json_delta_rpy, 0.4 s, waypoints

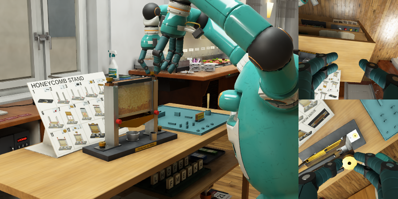R 451 -192 293, -1 -2 -100, -91 -42 1, 18, tips 0 -18 145, 12 18 146, -12 17 146. L 376 324 364, 26 -10 -96, 44 90 3, 38, tips 0 28 146, 12 -27 146, -12 -27 147. Base. Camera 319 1374 480, 9 -98 -19, -100 -9 0

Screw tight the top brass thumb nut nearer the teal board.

{"right": {"position": {"x": 0.3, "y": -1.7, "z": 0.3}, "rotation": {"roll": 0.2, "pitch": -0.8, "yaw": -52.8}, "grip": 0.03, "thumb": {"thumb_x": 0.0, "thumb_y": 2.9, "thumb_z": -0.9}, "index": {"index_x": 0.0, "index_y": -3.0, "index_z": -1.0}, "middle": {"middle_x": 0.0, "middle_y": -3.1, "middle_z": -1.0}}, "left": {"position": {"x": 0.0, "y": -0.1, "z": 0.3}, "thumb": {"thumb_x": 0.0, "thumb_y": 0.1, "thumb_z": 0.0}, "index": {"index_x": 0.0, "index_y": -0.1, "index_z": -0.1}, "middle": {"middle_x": 0.0, "middle_y": 0.1, "middle_z": 0.2}}, "base": {"forward": -0.1, "left": -0.1, "turn_left": 0.0}}
